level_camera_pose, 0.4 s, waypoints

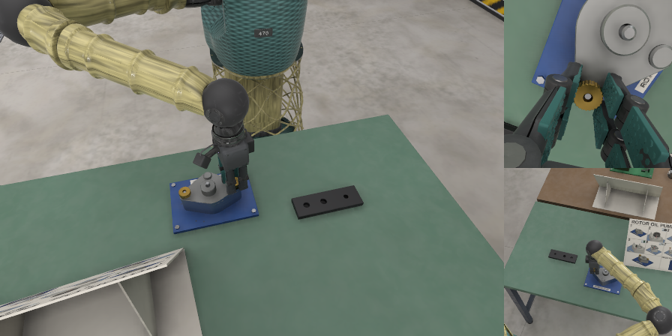R -56 585 437, 0 100 -1, -39 1 92, 24. Camera 664, -2 78 63, 100 2 0
R486646359500600499461501592024

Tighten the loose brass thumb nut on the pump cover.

R486646359500600498463502593036
